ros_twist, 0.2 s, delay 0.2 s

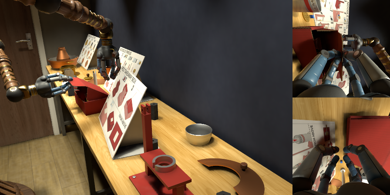R 808 -9 158, -2 0 -100, -71 70 2, 26, tips 0 -23 179, 23 0 179, 0 23 179, -23 0 179. L 589 19 163, 100 0 8, -6 71 71, 4, tips 0 12 178, 13 0 178, 1 -11 178, -11 2 179. Base. Camera 347 -1494 566, 39 86 -34, 90 -44 -6

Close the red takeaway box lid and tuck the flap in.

right_twist: {linear: {x: -0.021, y: 0.000, z: -0.133}, angular: {x: 0.00, y: 0.00, z: 0.00}}
right_gripper: {position: 0.027}
right_thumb: {thumb_x: 0.000, thumb_y: 0.000, thumb_z: 0.000}
right_index: {index_x: 0.000, index_y: 0.000, index_z: 0.000}
right_middle: {middle_x: 0.000, middle_y: 0.000, middle_z: 0.000}
right_ring: {ring_x: 0.000, ring_y: 0.000, ring_z: 0.000}
left_twist: {linear: {x: 0.036, y: -0.001, z: 0.000}, angular: {x: 0.01, y: -0.49, z: 0.01}}
left_gripper: {position: 0.000}
left_thumb: {thumb_x: 0.000, thumb_y: 0.000, thumb_z: 0.000}
left_index: {index_x: 0.000, index_y: 0.000, index_z: 0.000}
left_middle: {middle_x: 0.000, middle_y: 0.000, middle_z: 0.000}
left_ring: {ring_x: 0.000, ring_y: 0.000, ring_z: 0.000}
cmd_vel: {linear: {x: 0.000, y: 0.000}, angular: {z: 0.00}}
